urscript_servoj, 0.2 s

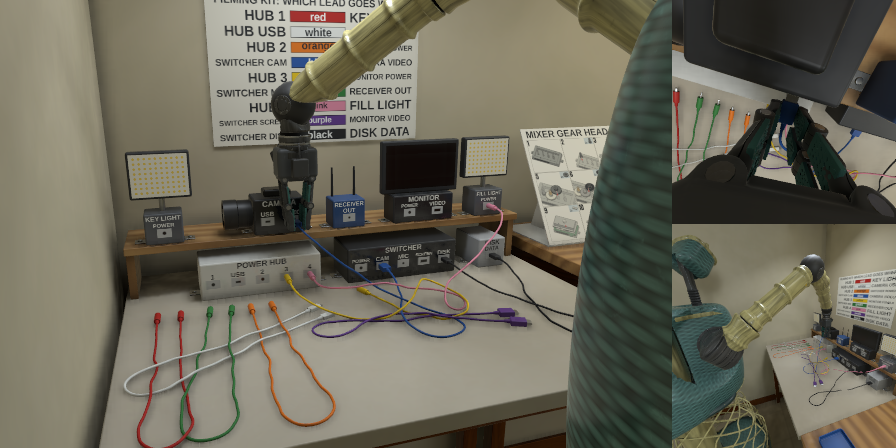R joints 128 13 23 80 -31 -56 46, 880 -177 154, -1 0 -100, -39 -92 0, 19. Torso joints 597. Base. Camera 21 451 431, 73 -63 -26, -65 -76 -1
servoj([2.2307, 0.2269, 0.3945, 1.3970, -0.5450, -0.9779, 0.8088])
rq_move(212)
set_torso([0.597])
set_base([0.000, 0.000, 0.0000])

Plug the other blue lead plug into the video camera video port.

servoj([2.2151, 0.2250, 0.3956, 1.3633, -0.5420, -0.9897, 0.7953])
rq_move(255)
set_base([0.000, 0.000, -0.0001])
